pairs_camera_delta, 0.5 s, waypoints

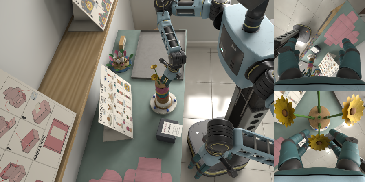R 179 -60 1303, -5 42 91, 70 -63 33, 49, tips 19 -33 131, 19 33 131, -19 33 131, -19 -33 131. L 249 241 796, 14 56 81, -88 45 -16, 112, tips 19 66 131, 19 -66 131, -19 -66 131, -19 66 131. Base. Camera 1362, -14 -56 -81

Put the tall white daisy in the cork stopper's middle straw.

R: position x=+2 y=-35 z=-72 rotation rx=-0.1 ry=+0.1 rz=+0.4 thumb thumb_x=+0 thumb_y=+0 thumb_z=+0 index index_x=+0 index_y=+0 index_z=+0 middle middle_x=+0 middle_y=+0 middle_z=+0 ring ring_x=+0 ring_y=+0 ring_z=+0 | L: position x=+0 y=+0 z=+0 | base forward=+0 left=+0 turn_left=+0.0
